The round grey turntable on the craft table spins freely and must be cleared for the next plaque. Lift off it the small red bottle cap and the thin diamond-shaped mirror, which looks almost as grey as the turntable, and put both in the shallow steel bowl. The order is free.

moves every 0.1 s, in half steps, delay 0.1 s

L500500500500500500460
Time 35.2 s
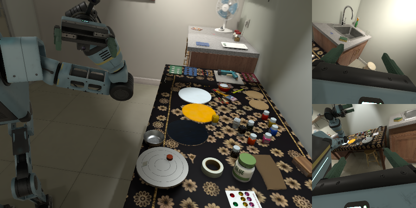C531 R343574327594518529527512404110e246624326 L462539369532516407408481466109e470598446

L508510503502498500460
L519526505502494500460
L535550510504490503460
L550570515507484505472
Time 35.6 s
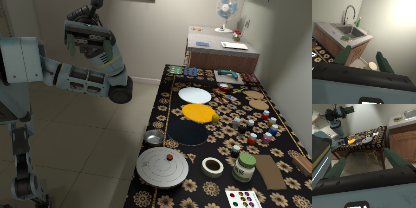C531 R343574327594518529527512404110e246624326 L466544370535517408410480461058e468605444

L560582519511476506500
L564590519515472507500
L566590520515470507500e466560510
L565588522515468507500e465552512
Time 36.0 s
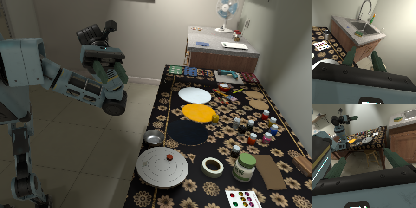C531 R343574327594518529527512404110e246624326 L479563374551527419420481443045e461620445

L563590521517466507500e466544518
L559586521515466509500e470534521
L560584519515466509500e474526522
L560582519515468507500e478520521
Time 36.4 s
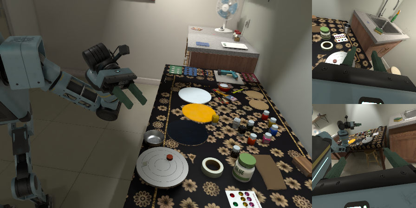C531 R343574327594518529527512404110e246624326 L494582378568540438439484423045e453628450

L560582519515468507500e481518517
L559586521515468507500e483514513
L559588521515468507500e486512512
L557590520515470507500e486510508
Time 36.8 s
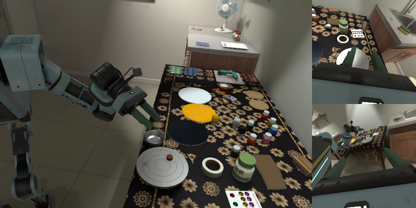C531 R343574327594518529527512404110e246625326 L507601382578549461460490409045e450632453

L553594519515470507500e485512504
L550594519513474506500e486514500
L542590517509478506500
L532588516508482503500
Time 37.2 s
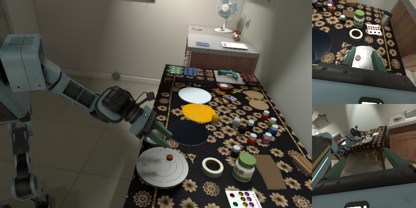C531 R343574327594518529527512404110e246625326 L518622387581556482480498402045e446635454

L518572511506490503500
L505550507502496500500
L500528502
L498512500e492508497
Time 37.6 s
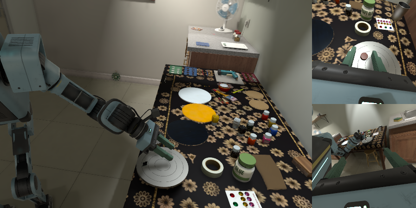C531 R343574327594518529527512404110e246624326 L521634388581557488485500401045e443637455

Le497504495
hold
hold
hold
L499504496
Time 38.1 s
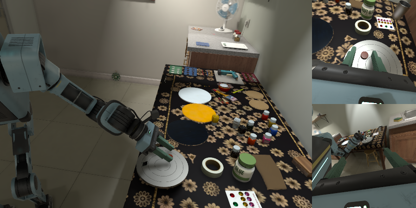C531 R343574327594518529527512404110e246624326 L521634388581557488485500401045e442638455

L497508493500500500473
hold
L498502498
hold
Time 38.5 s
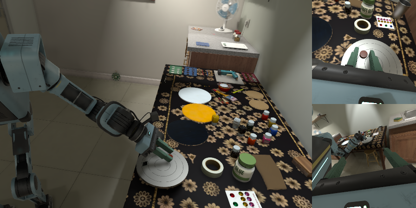C531 R343574327594518529527512404110e246624326 L520635387581557488485500401022e442638454

hold
hold
L500500500500500500494
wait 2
L500488502
L499474508
L489462527500494502500
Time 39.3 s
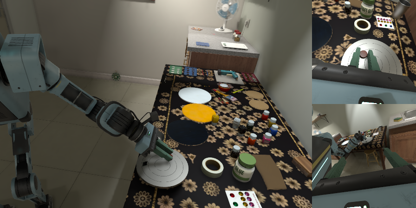C531 R343574327594518529527512404110e246624326 L520633387581557488485500401022e443638455

L482460548500486502500e498498510
L474472569500478502500e485506514
L467486586502470502500e476512520
L464498591502466502500e470514523
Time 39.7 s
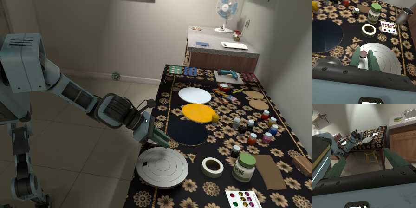C531 R343574327594518529527512404110e246624326 L515626399581558497497499400022e440638458

L466510588500468502500e466516522
L472528578500470502500e459518523
L480540566502474502500e458518521
L491540541502484502500
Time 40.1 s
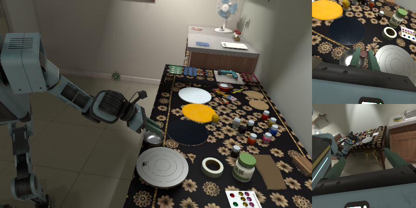C531 R343574327594518529527512404110e246624326 L509630417579560516520500402022e432642463

L499536520500492502500
L501520506
hold
hold
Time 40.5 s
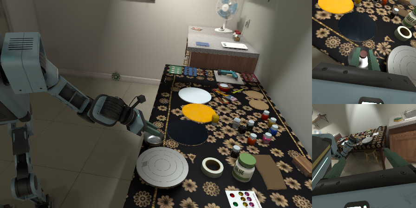C531 R343574327594518529527512404110e246624326 L508636421577560520525500403022e428644465

L502514498
L504526499
L506532501
L506530501
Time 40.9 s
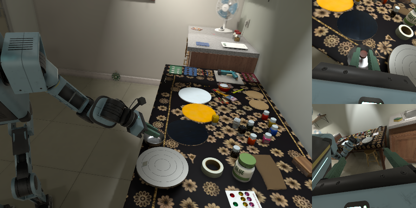C531 R343574327594518529527512404110e246624326 L509640421577560520525500403022e427644465

L502524500
L500518500
L500512500
L500506500500500500510
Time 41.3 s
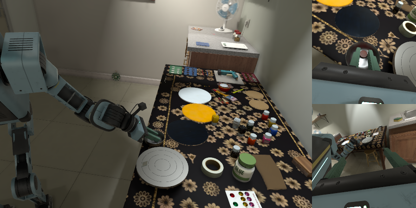C531 R343574327594518529527512404110e246624326 L509644421577560520525500403022e425645466

L500502500500500500506
hold
hold
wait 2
L498482500
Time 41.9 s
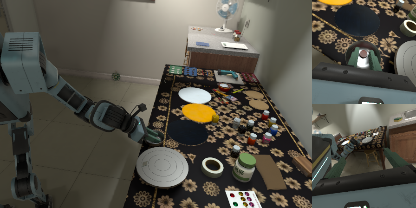C531 R343574327594518529527512404110e246624326 L509645421577560520525500403028e425645466

L494462497
L489440494500498500500e529492483
L486428487500496500500e541490473
L486438475500494502500
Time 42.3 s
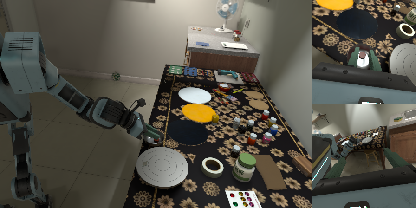C531 R343574327594518529527512404110e246624326 L508635420577560521526500403028e431643463

L486460463500494502500
L487470457500494502500e531500440
L486476453500492502500e498534386
L484488440500490502500e472548349
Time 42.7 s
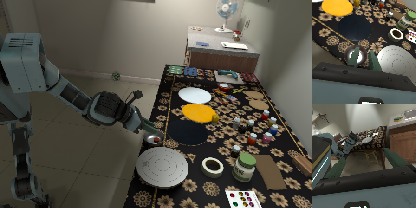C531 R343574328594518529527512404110e246624326 L504626413575561524531500405028e436645447

L482500428499490504500e467532354
L482504418499490504500e470514371
L480508407500488502500e467502374
L482516407500488502500e455498385
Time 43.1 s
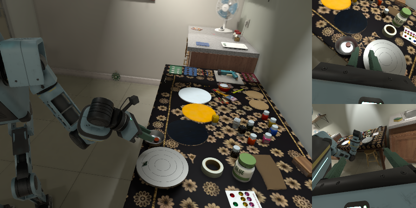C531 R343574328594518529527512404110e246624326 L501626396571564529538500408028e429649417

L486526418500490502500e446496403
L494532444e447500432
L501532472e454504460
L504524490e471504481
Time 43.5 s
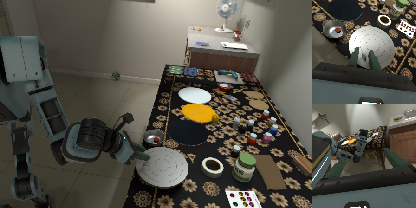C531 R343574327594518529527512404110e246625326 L498632381568565534544500410028e418649400

hold
hold
hold
hold
hold
